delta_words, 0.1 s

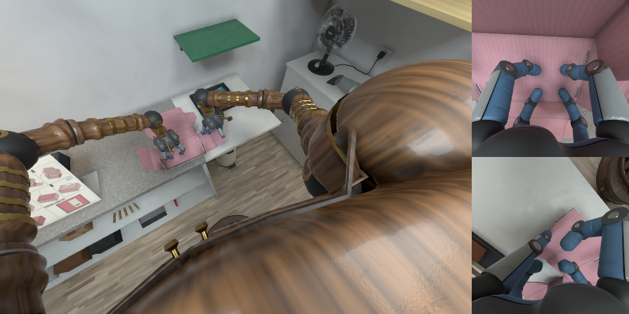R -107 797 615, 17 98 8, -86 19 -47, 23, tips 0 -9 183, 34 0 132, 0 34 132, -34 0 132. L -374 827 479, 0 100 0, -25 0 -97, 58, tips 0 38 179, 38 0 179, 0 -39 179, -38 0 179. Base. Camera 849, 0 88 47, 100 0 0

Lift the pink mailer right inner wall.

R left 14 up 13 near 7 tipaway 3 tipright 6 close 15t500511494i500500500m500500500r500500500 L down 11 near 3 tipaway 0 open 9t500503502i506500503m499495502r497501502 B500500500
